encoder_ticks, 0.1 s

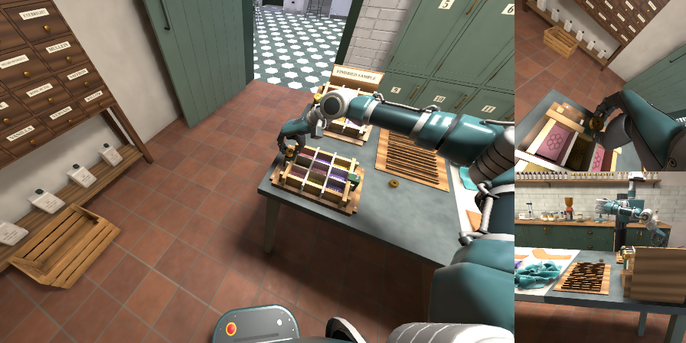R joints 91 55 -100 93 104 -49 -24, 579 -172 94, -2 -3 -100, 57 82 -4, 20, tips 14 29 124, 25 65 126, 6 63 125, -10 40 59, -21 39 54. Torso joints 641. Base. Camera 128 -12 557, 63 -6 -78, -10 -99 0
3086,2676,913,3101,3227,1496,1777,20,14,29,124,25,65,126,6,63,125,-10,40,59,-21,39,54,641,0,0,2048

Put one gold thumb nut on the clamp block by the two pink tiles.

3164,2681,808,3186,3018,1556,2182,6,17,46,119,23,56,123,5,56,122,-10,41,57,-20,40,52,639,0,0,2048
